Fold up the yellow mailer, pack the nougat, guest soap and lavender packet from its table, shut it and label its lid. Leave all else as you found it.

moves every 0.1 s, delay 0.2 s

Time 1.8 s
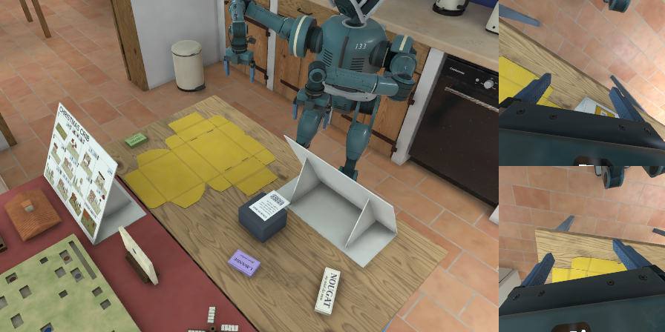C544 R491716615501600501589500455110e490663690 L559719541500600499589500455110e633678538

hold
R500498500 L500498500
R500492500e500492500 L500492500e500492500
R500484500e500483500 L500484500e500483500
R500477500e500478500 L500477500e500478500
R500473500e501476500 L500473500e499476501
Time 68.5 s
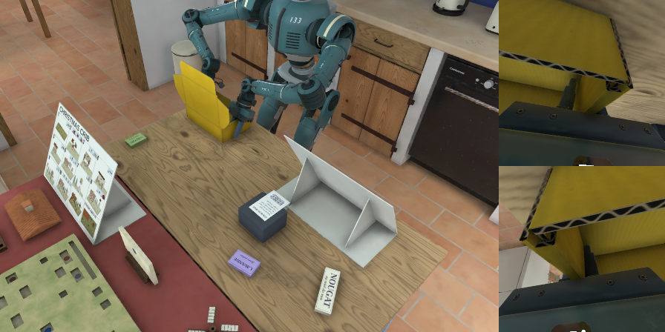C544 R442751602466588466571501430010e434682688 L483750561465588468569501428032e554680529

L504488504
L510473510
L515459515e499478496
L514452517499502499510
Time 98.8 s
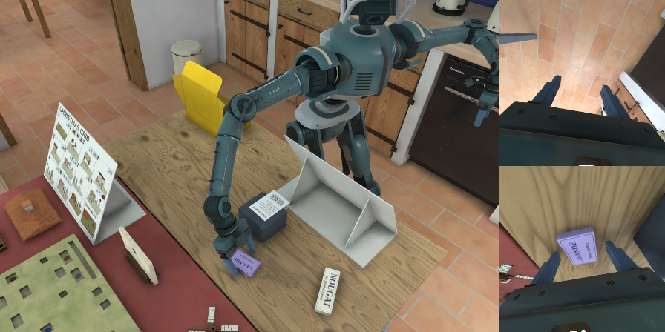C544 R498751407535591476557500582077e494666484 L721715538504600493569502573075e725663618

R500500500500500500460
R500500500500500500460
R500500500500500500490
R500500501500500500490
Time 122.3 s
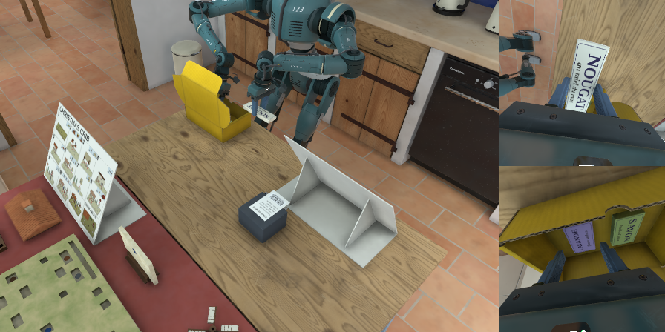C544 R460739595470591470570500429067e444668675 L509718557491600499429493430044e590662551

R475459520495472499500 L456508540499500500500e450502511
R468464521494467500500 L456508541e450500515
R466467522494467500496 L458508540
R467468521495467500500 L459510538
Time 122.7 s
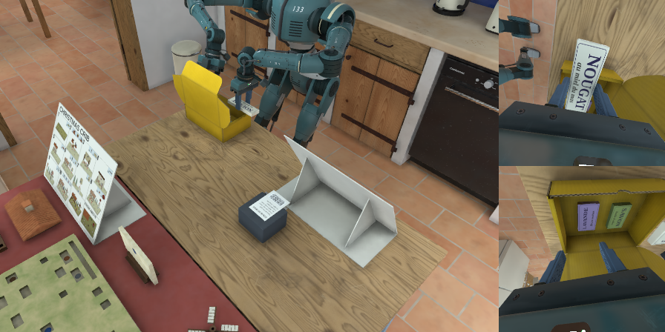C544 R453719603481589458588496452064e438658691 L491721573491600499429493430044e572664554

R467470520495467500500 L459512536
R468473516494467500500 L468522524
R469476511494467499494 L479536510
R470481502494467500500 L488539499e489517510
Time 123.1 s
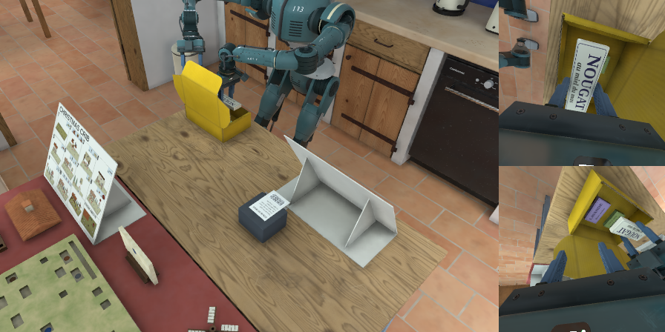C544 R437704612509584446600493505060e436658716 L472728590492600499429493430044e549668566

R470486492494466500500 L494531497
R472491488494469500496 L498521497
R478495487495474500500 L500516497
R481498487496478500500 L500513498
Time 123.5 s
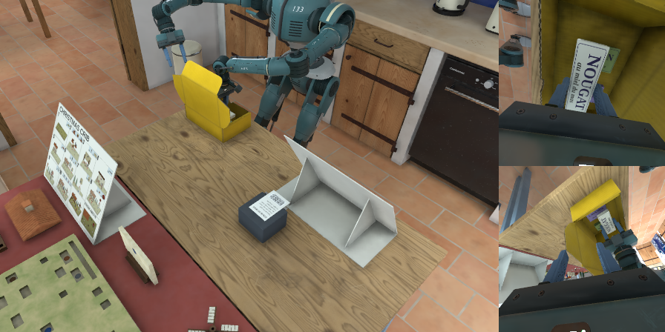C544 R426697611533579449588493547050e435661711 L469740590491600499429493430044e545673569

R487500489497485500500 L500510499500500500513
R494501495499493500500
R498500499 L500501500
hold
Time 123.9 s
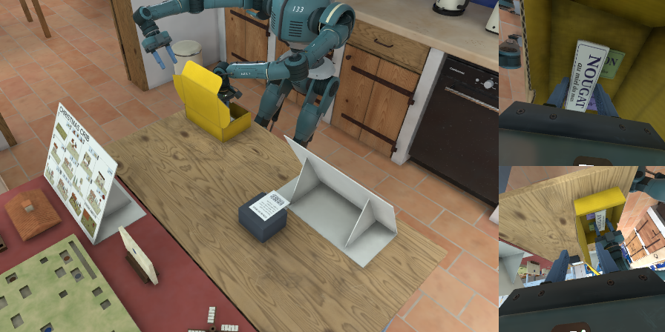C544 R419696606548576456571496570050e438662690 L469746589491600499429493430052e545677570

R499500500500501501500 L500500500
hold
hold
R500500500
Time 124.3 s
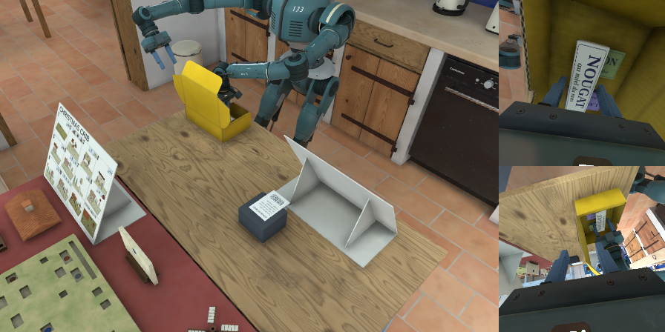C544 R419696606547576456571496570050e438662689 L469746589491600499429493430057e545677570

hold
L502489502
L506471506
L512455507501500500500
L519447504503500501500e519473483
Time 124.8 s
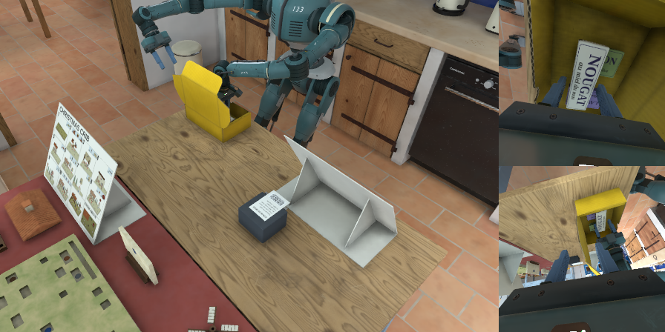C544 R419696606547577456571496570050e438662689 L470740590491600499429493430057e546674568

L527448496506501504500e533475476
Re500497500 L535455484509501507500
L539461476512500508497
L540461473513500508500
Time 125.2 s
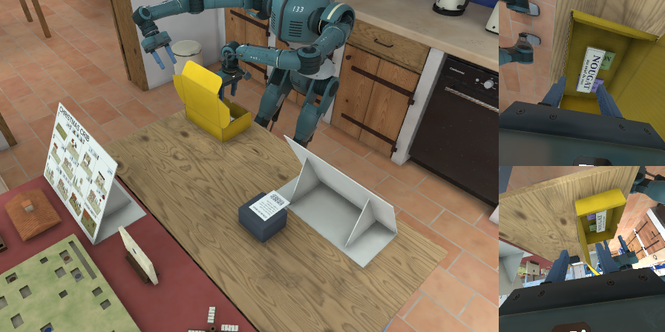C544 R419696606547576456571496570050e438662689 L481719588485599506429494430057e560665559

L537463470514500508500
L531464465514500509500
L519470457514501510500
L502479449513501509500
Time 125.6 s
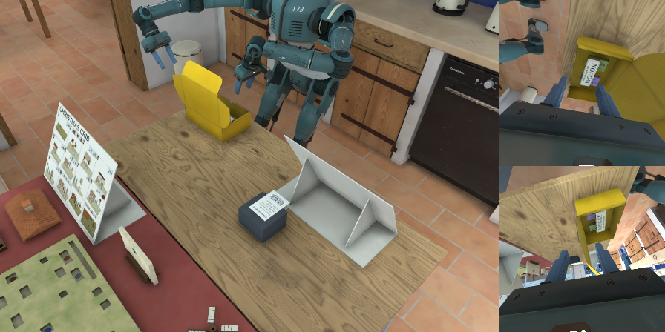C544 R419696606547577456571496570050e438661689 L496702575472593525430498429054e586664551

L486487444511500508497
L477494446510500507500e473500502
L474498451508500506496
L477498459506500505500
